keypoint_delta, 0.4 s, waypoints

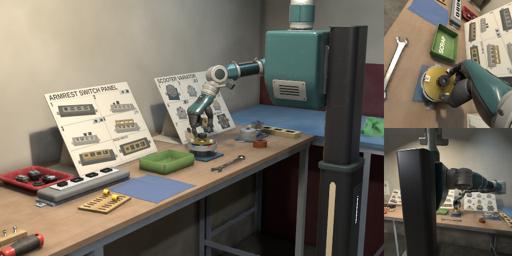R 43 422 1933, 12 99 7, -80 14 -58, 28, tips 15 19 124, 16 81 126, 7 44 73, -10 40 65, -21 39 59. Base. Camera 515, 0 21 98, 100 0 0

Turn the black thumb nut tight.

R515500523489500505505499500t500500500i499495499m499500501r500500499l500500500
